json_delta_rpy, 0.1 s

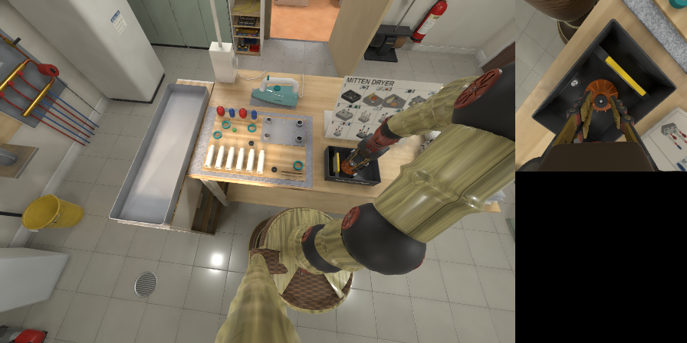R 416 -246 56, 0 0 -100, 75 66 0, 36. Base. Camera 33 192 802, 38 2 -92, 6 -100 0

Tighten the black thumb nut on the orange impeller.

{}
